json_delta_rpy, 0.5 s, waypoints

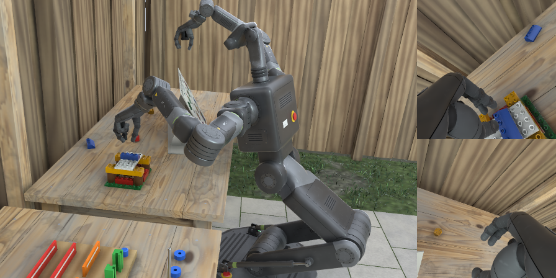R 601 -260 353, 0 0 -100, 100 0 0, 44, tips 15 17 124, 24 76 125, 6 76 126, -10 40 66, -22 40 59. L 403 434 149, 0 0 -100, -95 -32 0, 17, tips 15 -30 125, 26 -61 128, 5 -61 127, -10 -41 61, -21 -40 56. Base. Camera -454 1519 724, 41 -83 -38, -88 -47 6

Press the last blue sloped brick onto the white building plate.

{"right": {"position": {"x": 1.0, "y": 0.1, "z": -0.9}, "rotation": {"roll": 0.0, "pitch": 0.1, "yaw": 0.0}, "thumb": {"thumb_x": 0.1, "thumb_y": 0.1, "thumb_z": 0.0}, "index": {"index_x": 0.0, "index_y": -0.4, "index_z": 0.0}, "middle": {"middle_x": 0.0, "middle_y": -0.1, "middle_z": 0.0}, "ring": {"ring_x": 0.0, "ring_y": 0.0, "ring_z": 0.1}, "little": {"little_x": 0.3, "little_y": -0.1, "little_z": -0.6}}, "left": {"position": {"x": 150.8, "y": -60.5, "z": -5.6}, "rotation": {"roll": 0.3, "pitch": 0.2, "yaw": -31.9}, "grip": 0.92, "thumb": {"thumb_x": 0.1, "thumb_y": 35.1, "thumb_z": -1.2}, "index": {"index_x": -2.3, "index_y": -40.2, "index_z": -3.1}, "middle": {"middle_x": 0.6, "middle_y": -37.7, "middle_z": -2.3}, "ring": {"ring_x": 0.1, "ring_y": 0.6, "ring_z": 4.6}, "little": {"little_x": -0.1, "little_y": 0.8, "little_z": 4.1}}}
